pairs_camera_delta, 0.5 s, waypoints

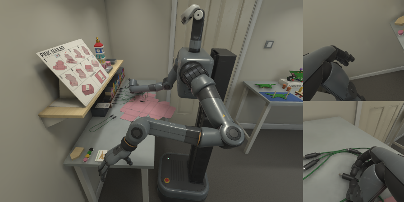R -147 -95 1619, -28 56 78, 87 -21 46, 1, tips 18 32 107, 25 56 110, 6 44 75, -13 40 66. L -149 286 634, 0 86 51, 94 -18 30, 96, tips 17 13 122, 29 -106 123, 6 -107 125, -18 -107 121. Base. Camera 743, 0 -86 -51

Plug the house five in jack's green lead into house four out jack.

R: position x=+1 y=+0 z=+1 rotation rx=-0.1 ry=+0.2 rz=-0.2 grip=-1 thumb thumb_x=+0 thumb_y=+4 thumb_z=-1 index index_x=+0 index_y=-4 index_z=-3 middle middle_x=+0 middle_y=+0 middle_z=-5 ring ring_x=+0 ring_y=+0 ring_z=-4 | L: position x=+0 y=+0 z=+0 | base forward=+0 left=+0 turn_left=+0.0
